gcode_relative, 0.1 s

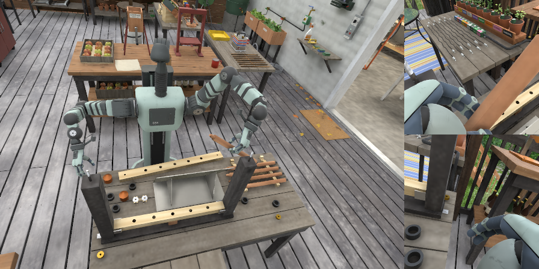R 301 -400 821, 20 44 -87, 91 -42 0, 65, tips 13 0 104, 20 78 105, 5 78 105, -8 34 55. L 483 265 1106, -26 -57 -78, -97 12 23, 20, tips 13 -23 104, 21 -55 105, 5 -56 105, -8 -36 47. Base. Camera 1093 -147 1814, -67 29 -68, 26 95 15

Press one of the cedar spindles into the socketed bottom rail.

T1 G91 G1 X0.0 Y0.0 Z0.0 A0.0 B0.0 C0.0 S65.6
T2 G91 G1 X7.2 Y-18.4 Z9.2 A-1.6 B-0.2 C1.1 S4.8
